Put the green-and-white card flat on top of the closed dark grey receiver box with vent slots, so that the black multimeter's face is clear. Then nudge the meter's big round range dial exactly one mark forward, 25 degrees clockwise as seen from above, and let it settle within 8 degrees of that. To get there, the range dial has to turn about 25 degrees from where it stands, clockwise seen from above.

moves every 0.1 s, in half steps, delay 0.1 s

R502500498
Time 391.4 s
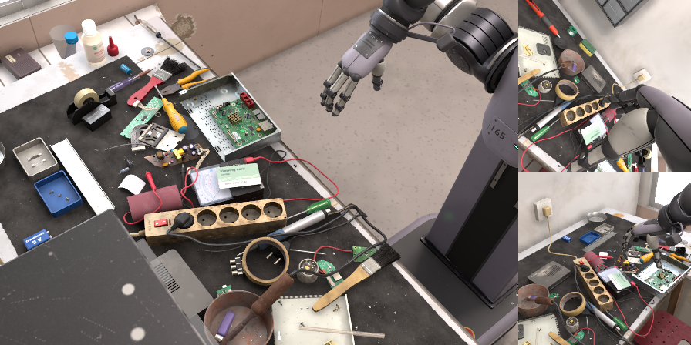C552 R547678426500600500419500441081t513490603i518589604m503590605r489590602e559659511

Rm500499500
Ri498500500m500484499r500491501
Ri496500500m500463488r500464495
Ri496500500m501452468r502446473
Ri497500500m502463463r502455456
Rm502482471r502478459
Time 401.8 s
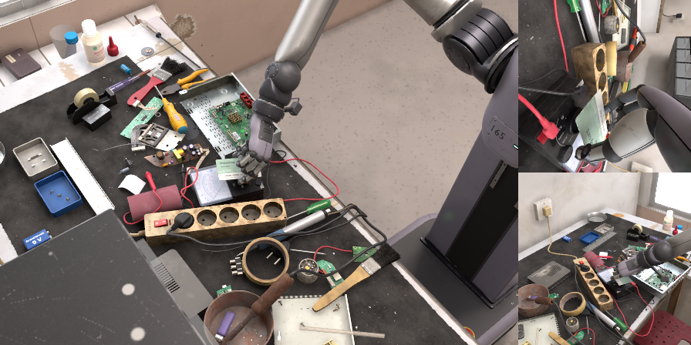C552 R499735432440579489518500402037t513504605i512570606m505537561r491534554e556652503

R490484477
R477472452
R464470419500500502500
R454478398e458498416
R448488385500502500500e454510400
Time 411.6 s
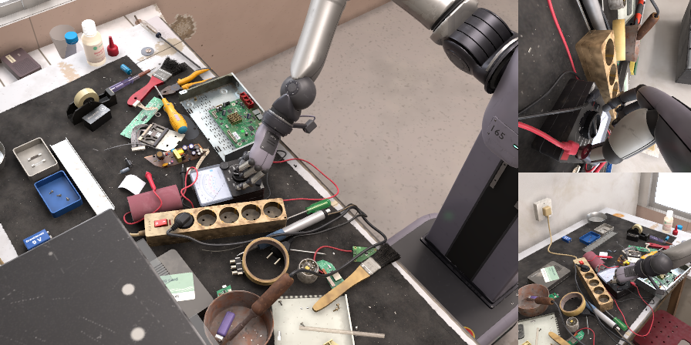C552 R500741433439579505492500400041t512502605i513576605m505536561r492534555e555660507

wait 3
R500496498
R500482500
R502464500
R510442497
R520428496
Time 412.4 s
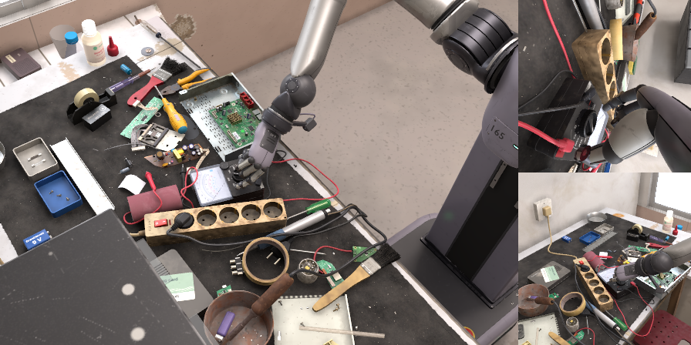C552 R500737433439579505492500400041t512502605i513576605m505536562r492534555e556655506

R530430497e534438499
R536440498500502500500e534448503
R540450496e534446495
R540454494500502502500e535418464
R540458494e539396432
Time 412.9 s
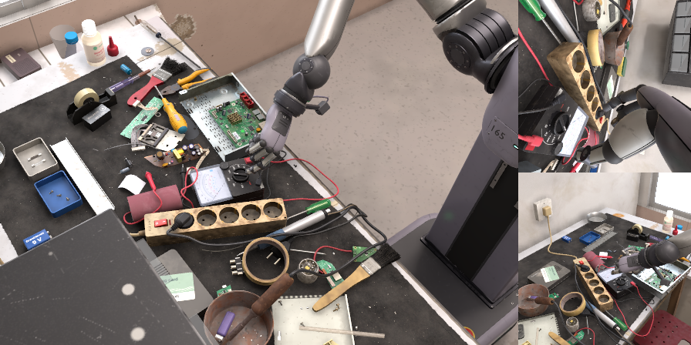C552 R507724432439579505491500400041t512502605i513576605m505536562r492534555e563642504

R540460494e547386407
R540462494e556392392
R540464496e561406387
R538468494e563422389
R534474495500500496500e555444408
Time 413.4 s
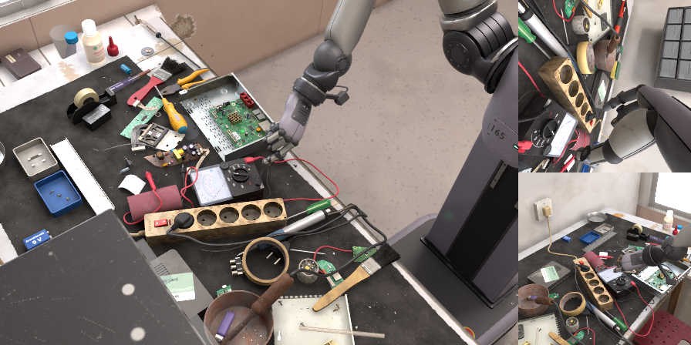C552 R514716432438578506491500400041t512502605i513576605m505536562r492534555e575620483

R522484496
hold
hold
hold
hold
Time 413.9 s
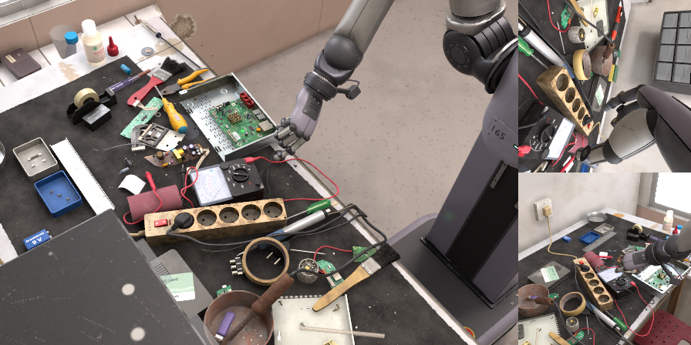C552 R518713431439579506491500400041t512502605i513576605m505536562r492534555e579616476

hold
hold
hold
hold
hold
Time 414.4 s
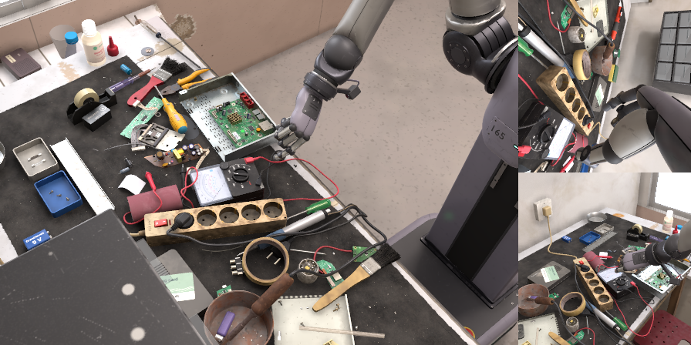C552 R518713431439579506491500400041t512502605i513576605m505536562r492534555e579616476

hold
hold
hold
hold
hold
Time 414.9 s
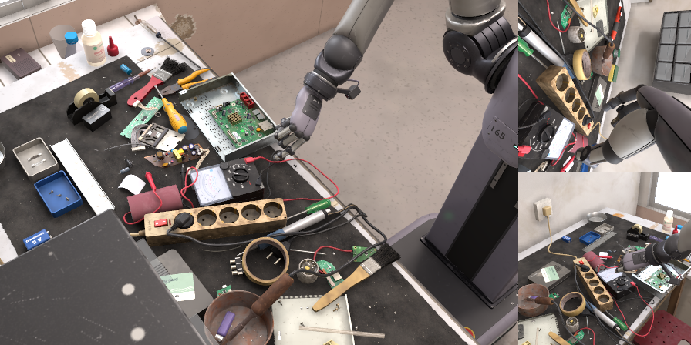C552 R518713431439579506491500400041t512502605i513576605m505536562r492534555e579616476

done
